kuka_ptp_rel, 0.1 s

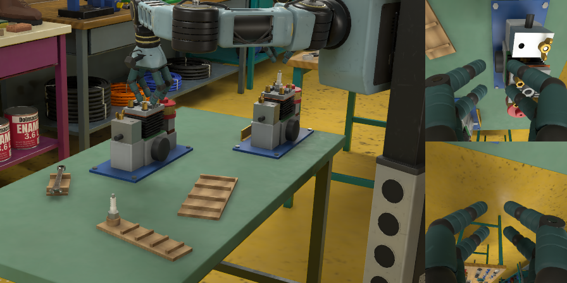R joints 96 43 -97 92 78 -92 16, 547 -246 220, 16 -25 -96, 84 54 0, 19, tips 19 -18 131, 19 17 131, -19 17 131, -19 -17 131. L joints 99 80 -99 106 -84 84 43, 445 372 209, 5 -11 -99, 95 30 2, 24, tips 19 20 131, 19 -20 131, -19 -20 131, -19 20 131. Torso joints 717. Base. Camera -837 1414 648, 67 -67 -32, -69 -72 3

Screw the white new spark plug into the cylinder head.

R: PTP_REL {A1 -0.01, A2 -0.02, A3 0.00, A4 -0.06, A5 0.00, A6 0.01, A7 -0.03}
R: GRIP(18.4)
L: PTP_REL {A1 -0.89, A2 4.31, A3 0.07, A4 0.20, A5 0.21, A6 -0.56, A7 -3.70}
L: GRIP(24.1)
